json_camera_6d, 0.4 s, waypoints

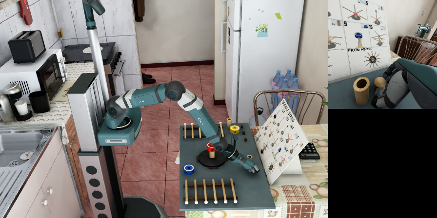R 460 316 1731, 48 55 69, 62 34 -71, 16, tips 17 22 107, 18 61 108, 6 44 68. Base. Camera 1192, -8 -87 -50
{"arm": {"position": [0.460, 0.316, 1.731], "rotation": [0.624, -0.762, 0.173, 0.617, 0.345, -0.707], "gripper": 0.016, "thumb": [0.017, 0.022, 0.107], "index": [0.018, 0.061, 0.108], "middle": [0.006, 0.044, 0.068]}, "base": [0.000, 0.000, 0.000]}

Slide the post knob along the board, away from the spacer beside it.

{"arm": {"position": [0.468, 0.322, 1.691], "rotation": [0.650, -0.747, 0.144, 0.578, 0.362, -0.731], "gripper": 0.001, "thumb": [0.017, 0.022, 0.106], "index": [0.019, 0.056, 0.106], "middle": [0.006, 0.045, 0.065]}, "base": [0.000, 0.000, 0.000]}
